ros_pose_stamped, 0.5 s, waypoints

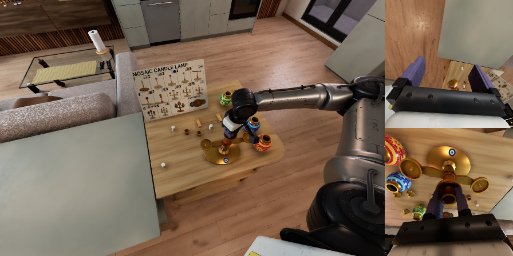R 343 -385 228, 0 0 -100, 10 99 0, 29. L 420 310 445, 0 0 -100, 93 -36 0, 94. Base. Camera 212 -46 756, 40 -36 -84, -66 -75 0
right_pose: {position: {x: 0.3430, y: -0.3846, z: 0.2282}, orientation: {x: 0.052, y: 0.999, z: 0.000, w: 0.000}}
right_gripper: {position: 0.0288}
left_pose: {position: {x: 0.4204, y: 0.3105, z: 0.4449}, orientation: {x: 0.825, y: 0.565, z: 0.000, w: 0.001}}
left_gripper: {position: 0.0940}
base: {forward: 0.0000, left: 0.0000, turn_left: 0.000}

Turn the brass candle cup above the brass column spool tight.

right_pose: {position: {x: 0.3429, y: -0.3847, z: 0.2281}, orientation: {x: 0.566, y: 0.824, z: 0.000, w: 0.001}}
right_gripper: {position: 0.0000}
left_pose: {position: {x: 0.4202, y: 0.3103, z: 0.4447}, orientation: {x: 0.825, y: 0.565, z: 0.000, w: 0.001}}
base: {forward: 0.0001, left: 0.0001, turn_left: 0.000}
